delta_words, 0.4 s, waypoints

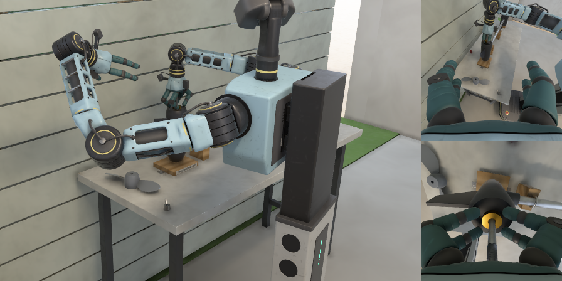R -108 658 1909, 0 100 0, 53 0 85, 30, tips 19 -23 109, 19 23 109, -19 23 109, -19 -23 109. L -271 417 1535, 42 48 77, 90 -14 -40, 112, tips 19 66 131, 19 -66 131, -19 -66 131, -19 66 131. Base. Camera 905, 1 38 92, 100 -4 0

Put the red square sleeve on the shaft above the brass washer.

R up 127 tipaway 0 open 1t500500500i500500500m500501500r500500500 L right 0 tipaway 0 B500500500
